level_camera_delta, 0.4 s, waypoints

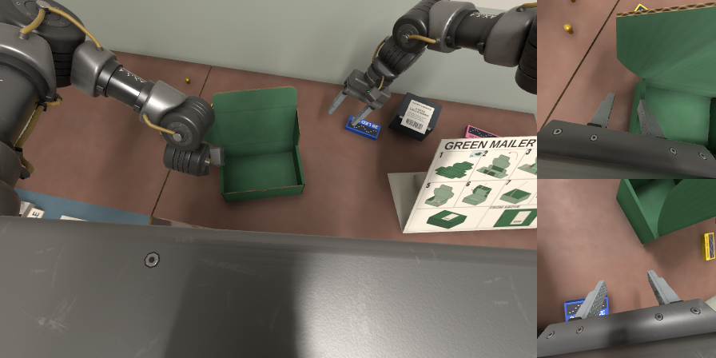R 217 599 469, -39 91 -13, -90 -36 23, 71. L -173 638 347, -4 89 45, 100 1 6, 41. Base. Camera 743, 0 91 41, 100 0 0

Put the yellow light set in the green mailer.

R550521526538430493509 L405503563493514499517 B500500500
